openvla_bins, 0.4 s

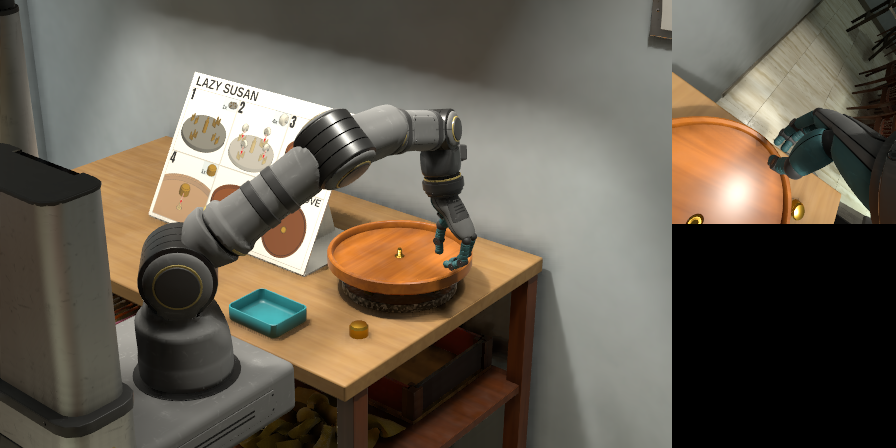R 178 50 1827, -27 69 67, 60 67 -44, 14, tips 13 27 103, 19 53 105, 5 54 104. Base. Camera 917, -1 -91 -42

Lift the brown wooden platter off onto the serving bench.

130 128 129 129 128 130 69 127 123 130 129 131 129 128 130 129 128 128 128
